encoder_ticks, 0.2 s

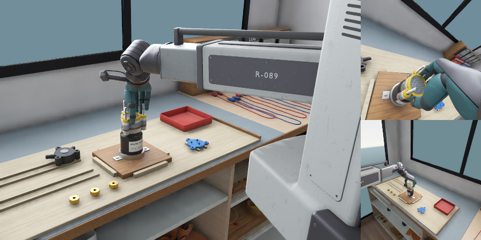R joints -35 85 88 -30 -61 56, 624 319 158, 0 0 -100, 98 -20 0, 52, tips 16 13 122, 21 82 123, 4 79 123, -12 74 120, -28 76 107. Torso joints 710. Base. Camera -399 533 572, 87 -31 -38, -32 -95 3
1647,3013,88,1703,1352,2688,52,16,13,122,21,82,123,4,79,123,-12,74,120,-28,76,107,710,0,0,2048

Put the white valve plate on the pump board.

1647,3019,87,1704,1347,2685,37,16,31,119,21,70,123,4,70,122,-12,72,120,-28,75,108,710,0,0,2048
